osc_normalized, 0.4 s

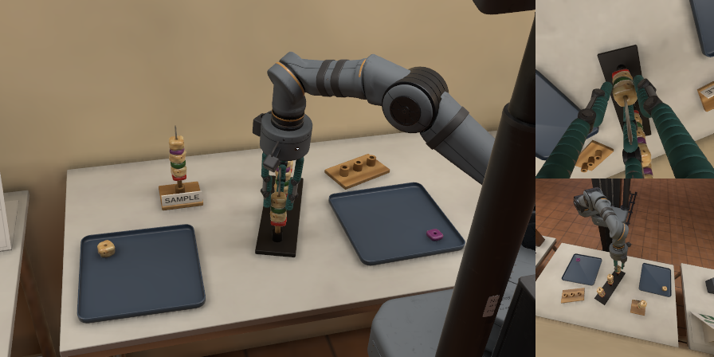R 536 236 128, 8 3 -100, -18 98 2, 39. Base. Camera -481 524 939, 79 -20 -58, -23 -97 2

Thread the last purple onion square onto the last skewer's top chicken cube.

[0.000, 0.000, 0.049, 0.000, 0.000, 0.000, 0.27, 0.000, 0.000, 0.000]
